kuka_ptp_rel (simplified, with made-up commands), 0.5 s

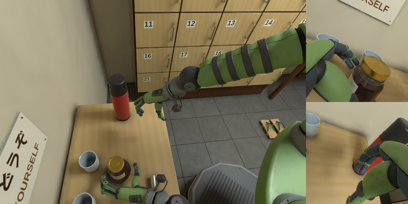R joints -59 57 -36 91 18 14 -1, 640 155 157, -1 0 -100, 93 38 -1, 82, tips 15 -7 144, 23 90 144, 6 89 144. L joints 79 67 56 133 -7 -67 -9, 614 383 57, 78 -33 -53, -46 -87 -15, 105, tips 15 19 143, 23 -101 144, 6 -100 144. Torso joints 476. Camera 434 467 720, 35 -51 -78, -79 -61 5

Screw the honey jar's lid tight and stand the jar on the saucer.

R: PTP_REL {A1 0.05, A2 0.01, A3 0.03, A4 -0.04, A5 0.00, A6 0.02, A7 -0.02}
L: PTP_REL {A1 5.65, A2 -10.24, A3 8.28, A4 6.71, A5 7.87, A6 2.51, A7 1.39}
L: GRIP(109.8)
L: SET_thumb({thumb_x 0.2, thumb_y 2.2, thumb_z 0.1})
L: SET_index({index_x 0.0, index_y -1.3, index_z 0.0})
L: SET_middle({middle_x 0.0, middle_y -1.4, middle_z 0.0})
